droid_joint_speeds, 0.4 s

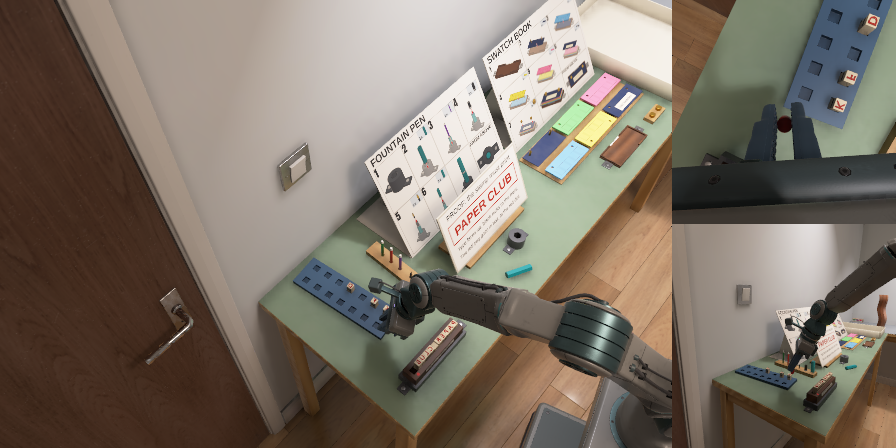R joints -36 35 -41 107 55 29 123, 640 52 99, 43 7 -90, 28 -96 6, 12. Torso joints 455. Base. Camera 350 627 1389, 33 -48 -81, -88 -47 -7

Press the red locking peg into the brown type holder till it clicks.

[0.39, -0.29, 0.55, 0.26, 0.06, 0.04, -1.42, 1.00, 0.000, 0.000, 0.000, 0.000]
